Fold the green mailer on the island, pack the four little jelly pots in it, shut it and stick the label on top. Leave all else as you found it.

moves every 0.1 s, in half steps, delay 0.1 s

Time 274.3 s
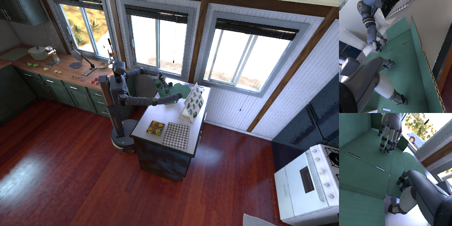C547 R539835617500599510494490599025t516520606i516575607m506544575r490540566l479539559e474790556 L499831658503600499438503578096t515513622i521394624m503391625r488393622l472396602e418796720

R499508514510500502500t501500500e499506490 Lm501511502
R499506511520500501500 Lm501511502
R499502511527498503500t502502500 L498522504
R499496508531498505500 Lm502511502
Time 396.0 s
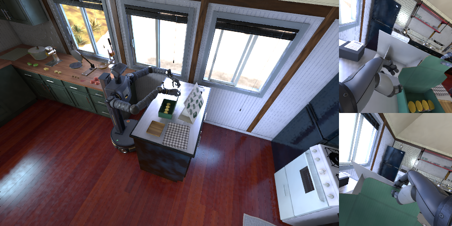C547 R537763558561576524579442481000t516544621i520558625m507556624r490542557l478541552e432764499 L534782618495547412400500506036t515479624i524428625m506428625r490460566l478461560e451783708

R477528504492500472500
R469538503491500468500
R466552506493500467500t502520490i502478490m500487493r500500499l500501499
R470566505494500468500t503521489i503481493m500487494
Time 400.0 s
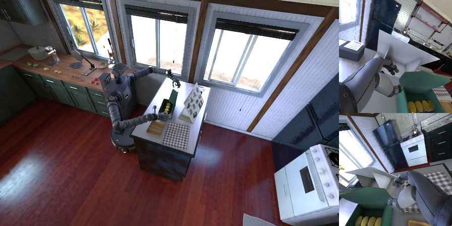C547 R511782506535547581592499460036t515521624i523572625m507573625r490540566l479539559e395784466 L535782618495548412400499506036t515479624i524428625m506428625r490460566l478461560e451782708

R500500500
R502500499501500502500e498500501 Le503514497
Re499494498 Le506524492
Le508528491
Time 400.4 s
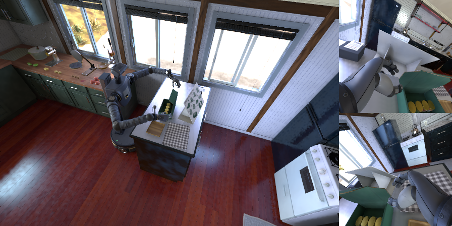C547 R511782506535547581592500460036t515521624i523572625m507573625r490540566l479539559e395784466 L535782618495548412400499506036t515479624i524428625m506428625r490460566l478461560e451784708

Le505532490
Le505530490
hold
Le502512496
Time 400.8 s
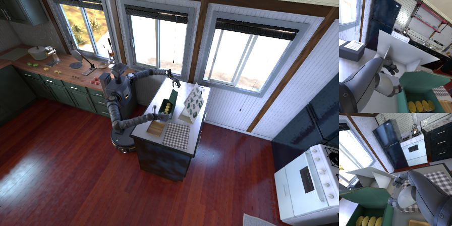C547 R511782506535547581592500460036t515521624i523572625m507573625r490540566l479539559e395783466 L535782618495547412400499506036t515479624i524428625m506428625r490460566l478461560e452790706

hold
hold
hold
R509506511t500502500i500499500 L507504486t500498500
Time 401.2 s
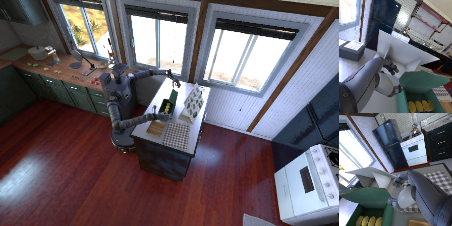C547 R511782506535547581592500460036t515521624i523572625m507573625r490540566l479539559e395783466 L535782618495547412400499506036t515479624i524428625m506428625r490460566l478461560e452791705

R518512521t500508498i500496499m500497499r500500499l500500499 L516510473t500492499i500503500m500503500r500500499l501500498
R522516526t500502500i500499500m500499500r500500499l500499500 L521514466t500498500i500501500m501500500r501500500l500500499
R522516526t500506499i500497500m499497500r500500498l500500499 L519512467t500493499i500504500m500503500r500500498l500500498
R519514528t500500501m500498501r500500501l500500501 L512510465t500499500r500500501l500500501
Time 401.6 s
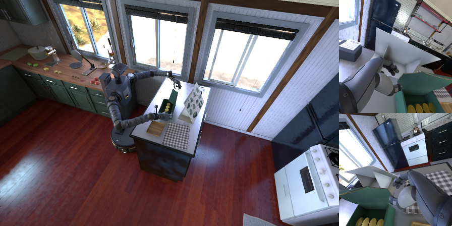C547 R515784510535547581592500460030t515526624i523570625m507571625r490540565l479539559e398784467 L538785612495547412400499506030t515475624i524429625m506429625r490460566l479461559e455792702

R515512529t500502500i500496500m500496500r500500501 L508510467t500497500i500504500m500504500
R512510529t500502500i500496500m500496500 L501510465t500498500i500504500m500504500r500500501
R509508532t500503500i500496500m500495500 L497508463i500504500m500504500
R506506529t500502500i500499500m500499500 L495508467t500501500i500501500m500500501
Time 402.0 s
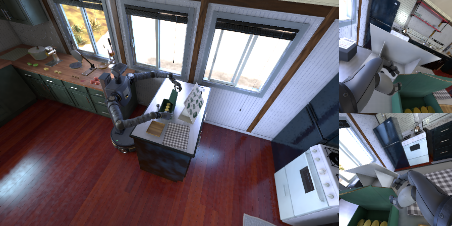C547 R518787516535547581592500460023t515528624i523566625m506567625r490540566l478539560e402785469 L539787605495547412400499506022t515471624i524434625m506434625r490460566l478461560e459793697

R505504524t500509498i500496499m500496499r500500498l501500498 L493506474t500493498i500503499m500503499r500500498l500500499
R503502513t500501500i500499500m500499500r500500499l501500500 L495504485t500499500i500501500m500502500r500499500l501500500
Rt500506498i500496499m500496499r500500498l500500499 Lt500497500i500502500m500503499l500500499
Rt500499500i500501500m500500501r500500501l500500501 Lt501492498i499505499m500505498r500499498l500500498
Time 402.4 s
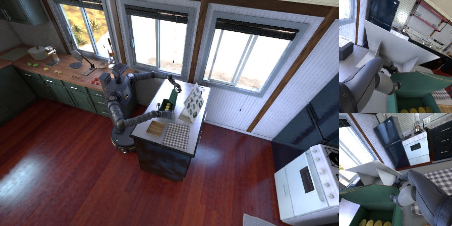C547 R519788521535547581592500460015t515533623i523563625m506563625r490540565l479539559e404785470 L539788600495547412400499506017t515468623i524437625m506436625r490460566l479461559e460794694

Rt500505499i500498499m500497499r500500499l500500499 Lt500498501i500504500m500504500r500500501l500500501
R498500501t501509498i499496499m500495498r500500497l501500497 Lm500503501r500501501l500500501
Rt501513496i499493498m499493497r500500497 Lt499501502i501502501m500502502
Rt501511497i499494499r500500497 Lt500497501i500503501m500504501
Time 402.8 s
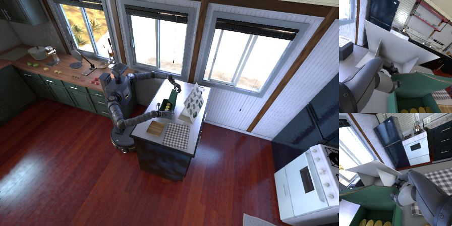C547 R519788521535547581592500460004t516540622i523559624m506559624r490540563l479539557e404785470 L539788600495547412400499506010t515466624i523441625m506440625r490460566l478461560e460794694

R500500500i500496499m500495498r500500497l500500498 Lt500495500i500504500m500505500
Rl500500498 Lt500494500i500506500m500506500
Rt501507497i500495499m500494498r500500497l500501498 Lt500494500i500506500m500501500
Rt501508497i499495499r500501497l500501498 Lt500497499i500503499m500502499
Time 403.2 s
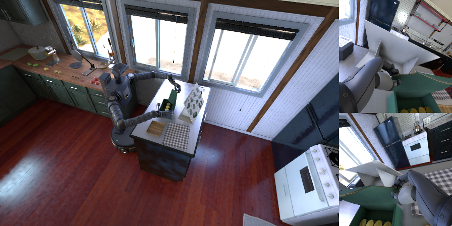C547 R519788521535547581592500460000t516543621i523557623m506558623r490540560l479539554e404785470 L539788600495548412400499506001t515461625i524446626m506445626r490460566l478461560e460794694

Rl500501498 L499500498t501492497i499503498m500505497r500500498l501500499
Rt501509497l500501498 Lt501485494i498506497m499509496r500500497l501500497
Ri499495498m500494498r500501499 Lt502482492i498508496m499509495r500500497
Rl500501499 Lr500500497l501500497
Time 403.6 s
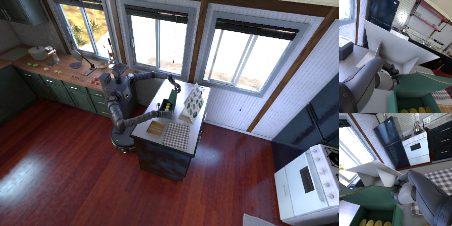C547 R519788521535547581592500460000t516543621i523556624m506557623r490541557l478541552e404785470 L539788600495548412400499506000t515460624i524447625m506446625r490460564l479461558e460794694

Ri499494498r499501499 Lt502483493i498509497m499510496r500500497l501499497
R500500503 L500498500i498508497r500500497
R498500504500502500500 L497498500500498500500r500500497l500500498
R490502506498516501500t501510496m499493497r500502499 L487500500500484500500m500510495r500500497l500500498
R478502511498530501500 L476502500500470500500
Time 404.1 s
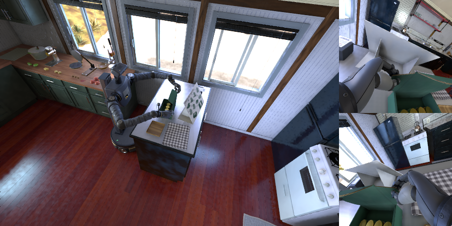C547 R519788521536547581591500460000t516543622i523556624m507557624r490542556l478542551e404784470 L538788600495548412400500505000t515460624i524447625m505446626r490460560l479460554e460794695

R470504518500536500500 L467502499500464500500
R473504521500536500500e486490493 L466502495500464500500t503482493r500499498l500499499e494494511
R477504525500536500500e503496500 L465502488500464500500
R478502532500536500500 L463500482498464501500
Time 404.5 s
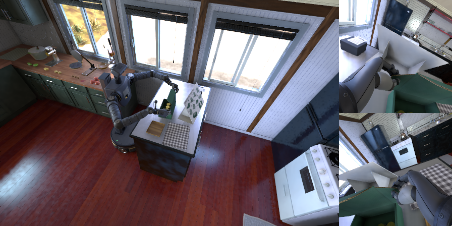C547 R514788523554548569579500439000t516543622i523555624m506558624r490543556l478542551e399781467 L534788600517548414402500480000t514459624i524448625m506445626r491460558l479460552e457792699

R478502542502536499500 L461500473498464501500r499499499l500499499
R482502547502536499500 L463500466500464500500
R489502549500534500500 L469500464500466500500
R496504551500530500500m500495498 L474500461499470498500i497511496m499507496r500498499
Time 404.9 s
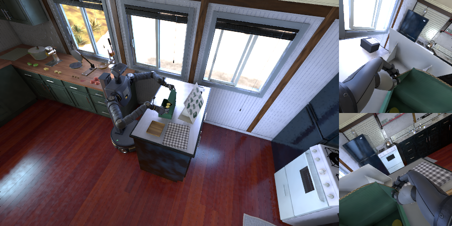C547 R510788528572547551559499419000t516543622i523557624m506556623r490543556l478542551e404782470 L527788597541548422411500454000t516460624i524446625m506447625r490459556l478459551e460794694

R502504548500524500500e561494540 L479500455499478498500
R504506541500516500500t499513495m500497499e550492536 L482502455500486500500
R495512531501506502500 L477510467
R481522524501498502500t498513495m500494498 L468520478t499483493i498513495e502502493
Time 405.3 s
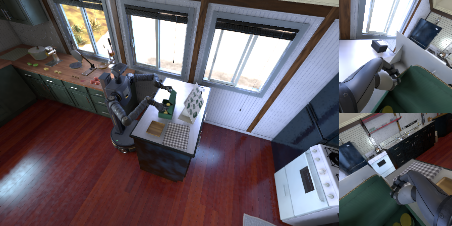C547 R510788536581547536541499409003t519540623i523560625m506556624r490543556l478542551e415781477 L524788592557547432423501436001t517460624i523443626m505445625r490457556l478458551e466795682

R473528524 L463526485500506503500
R473530521 L464530486
R476534518 L468534488m500512495
R475538517501494502500 L470540489t502482493m500512495
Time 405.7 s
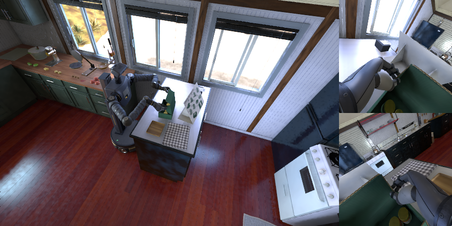C547 R504791538582546534539499408005t518539623i523562626m507557624r490543556l478542551e415783477 L518791592559546433425501434002t515460624i524442626m505444626r490457556l478458551e466796682

R476540515503496503500 L471544491502506506500
R476542512501496504500e493510495 L472550492
R477550510501496504500 L474560494502504509500
R475562508501498504500e492540499 L473574497
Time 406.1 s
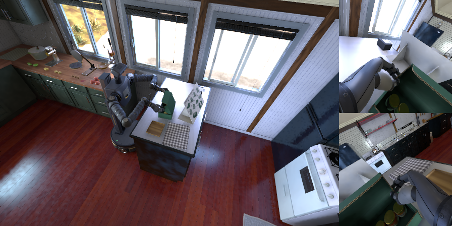C547 R499797539583545533538499407004t520541623i524562626m507558625r490543556l478542551e414786476 L512795594561543433425502434002t515459624i525441626m507443627r490457556l478458551e464800685

R480572507500500506500e493560504 L476582500505502512500
R484568506500500506500e490558501 L482582500506502510500
R496528498t498504498i499493498m499499499e493530501 L486560496
Rt498505498i499493498m499499500 L497518497t497492497i497512496m500504498
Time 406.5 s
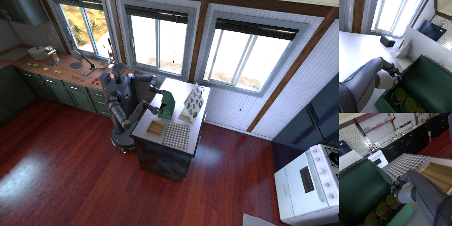C547 R494809540582547532537499407000t518547621i523557624m506551622r490543556l478542551e412796477 L508808595560547435426501433000t520451621i524443626m506451623r490457556l478458551e462805686

Rt497494504i501498501m500501503r500497510l501497509 Lt499491496
Ri501497501
Rt497497502i501496500m501499502 Li498512496
R500502500i500496500m500500501 Li498512495
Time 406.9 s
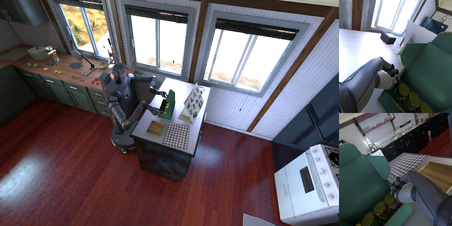C547 R494810540582547532537499407000t517543624i524555626m506552625r490540563l479539558e412797477 L508810594559547434425500434000t518451622i524444626m506453622r490457556l478458551e461806686

Rt500507498i499496499m500497499l500501499
Rt501514495i498493497m499494497r500500497l501500497 Lt498497499i498508497m500499501r500499498l500499498
Rt501515495l501500497 Lt497505501i499504499m500496502r500499499l500499499
R500496497t501511496i499496498m500496497r500500498l501500499 L500496503t497506501i499503499m500495502r499500500
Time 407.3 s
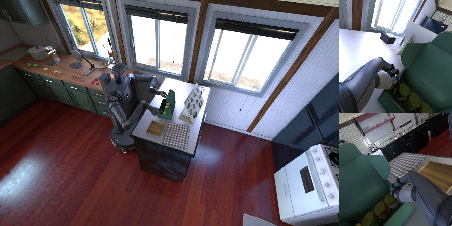C547 R494810540582547532537499407000t516544624i523552625m506551625r490540565l479539559e412797477 L508810594559547434425500434000t518452622i525445626m506453622r490457555l478458551e461806686

R499488493t500500499i500502499m500503499r500500501l500500501 L501488507t497511501i500498499m500490502r500501502l500501501
R494476484t500488500i501510500m501511500r500500502 L502476517t497516502i501492500m500485502r500501507l501502506
R488464471t499484501i500512501m500513501r500500502l500500502 L503464531t498515501i500489500m500487501r500502507l501503506
R493456458500494500500t499489501i500506501m500507501r500500502 L514454541500506500500t499509501i499493500
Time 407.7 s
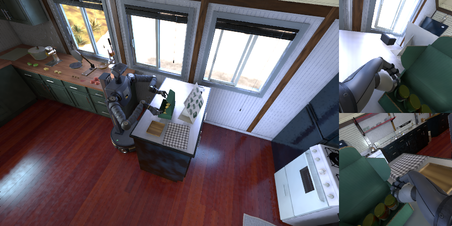C547 R494807538582547532537499407000t516543623i524556625m506555624r490540564l479539558e411796475 L508807596559547434425500434005t515463623i525443625m506443625r490458557l478459552e461805688

R507450447500484500500t500489501i500507500m500508501 L531448542500518500500t500507501i499493500m500493501
R523448441500476500500m500506500 L544448539500528500500r500500502l500500502e464456571
R533450440501470502500e434464467 L551450535500534500500i500497500m500497500r500500502
R541456459500470500500t500499500i500501500m500501500e459470480 L553456515499532498500t501500500i499500500r500500502
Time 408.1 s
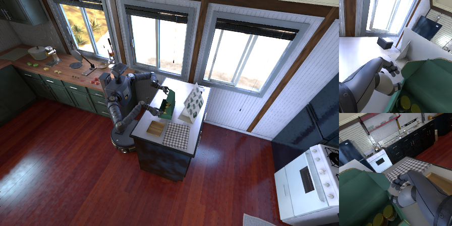C547 R495797527578547541547499412024t515527625i524566625m506566625r490540566l479539559e399790468 L514797604550548428418500443026t515474624i524432626m506433626r490459562l478461557e455797700

R552466490502474499500 L548466482499528498500t500499500i500501500m500501500r500500502l501500502
R554480511502482499500t500507500i500495500m500495500 L541480462500520500500t500494500i500506500m500505500r500501502
R548492519500492500500t500506500m500495500 L531492460
R533496517t500506500i500495500m500495500 L519496467t500495500i500506500m500505500
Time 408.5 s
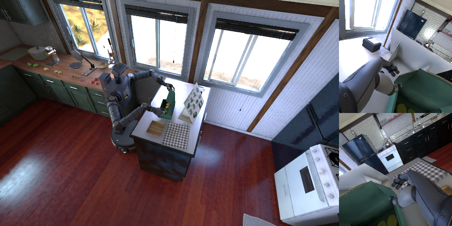C547 R505789524569547555563500422024t515527625i524566625m506567625r490540566l479539559e397786466 L523789602534547419408500461024t515473625i524434626m506433626r490459565l479461559e455793702

R517498514t500505500i500495500m500495500 L509498479t500495500i500506500m500505500
R507498508t500505500i500495500m500495500 L504498489t500495500i500506500m500505500
R503500503t500505500i500495500m500495500 Lt500495500i500506500m500505500
Rt500505500i500495500m500495500 Lt500495500i500507500m500505500
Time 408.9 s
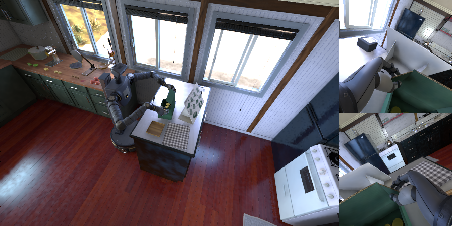C547 R510789527568547556563500423010t515535625i524560625m506560625r490540566l479539559e402786469 L526789597534547419408500462010t515466625i524442626m506440625r490460566l479461559e458793697

R501500502t500505500i500495500m500495500 Lt500495500i500506500m500505500
R498500507500506500500t500505500i500494500m500494500 L492502494500492500500t500495500i500503499m500505500
R493500517500514500500t500504498i499497499m500498499 L481504484500478500500t500496498i499505498m500502499
R491502526500520500500t501514494i498494497m499494496r500500498l500500498 L475504474500470500500t501487495i498509497m500505497r500500498l500500498
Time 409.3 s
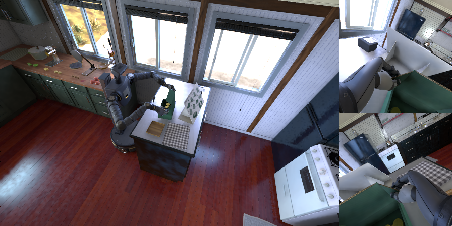C547 R510789527570547554562500421001t515539625i525555626m506555626r490540566l479539559e403786469 L526789597536547420409500459001t515462625i525446627m506446626r490460566l479461559e459793696

R495502534500524500500t502523490i497490495m499492494r500500497e542496524 L477502470500470500500t502478491i496514495m500508495r500500497
R496502538500524500500t503524489i497488494m499490494l501500497 L480502467500474500500t502476489i495516493m499509495r500500497l501500497
R496502538500520500500i497487494r500500497 L479502463499480498500r500500497
R493506538500514500500t502522490i497485494r500500497l501501497 L474508464500486500500t502478490m499509495r500500497l501499498
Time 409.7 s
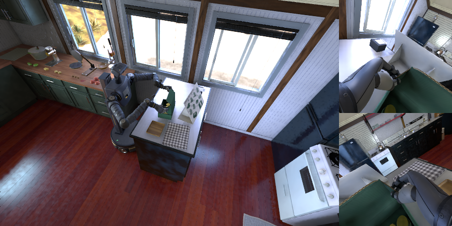C547 R509789532578547541547500412000t516541624i524556626m506555625r490540563l479539557e411786474 L523789593554547430420500439000t516460624i524445627m506447625r490460563l479461557e464794686

R488512535502506499500t502521491i497485495r500500497 L472514471498494501500r500500497l500500498
R488512532t502522490r500500497l500500498 L475514477t502478490m500511494r500500497l500500498e505504485
R494508526501494502500i496485494r500501497l500500498 Le503498495
L489508478r500499497l500499498
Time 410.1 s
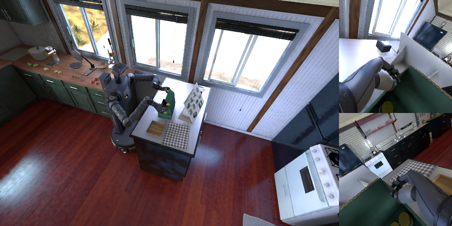C547 R507790535583546532536499407001t516542623i525559626m506557625r490540560l479540554e416787478 L520790591562546436428501431001t515459623i523442627m506444625r490460560l479460554e467795679

L490508479501510504500
Rr500501498l500501498
R501506523 L490508477r500499499l500499498
R499508530 L486510472
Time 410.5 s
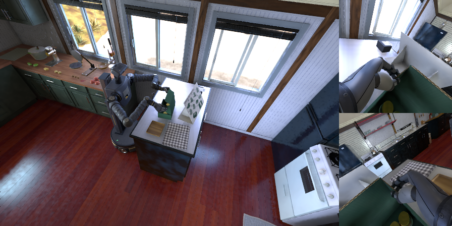C547 R507790535583546531536499407001t516542623i525559626m506557625r490541558l479540552e416787478 L519790591562545436428501431001t515459623i523442627m506444625r490459557l478459552e467795679

R496510535r499501499l500501499e511496509 L480514467
R490516538 L474520470r499499499
R485522537 L470524471
R483526536 L469528474
